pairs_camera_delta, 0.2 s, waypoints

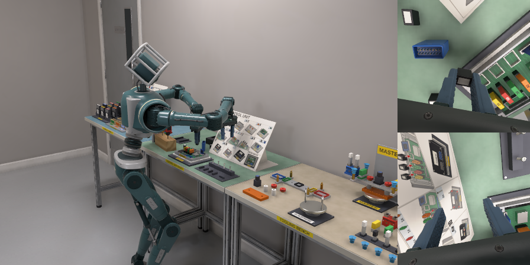R 170 23 2499, 0 96 29, -80 17 -57, 60. L -9 54 2668, 1 96 28, -33 27 -90, 22. Base. Camera 880, 0 -96 -28

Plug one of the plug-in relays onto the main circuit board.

R: position x=+2 y=+1 z=+0 rotation rx=-0.1 ry=+0.1 rz=-0.3 | L: position x=+5 y=+13 z=-59 rotation rx=+0.0 ry=+21.6 rz=+6.3 grip=-9 | base forward=+0 left=+0 turn_left=+0.0
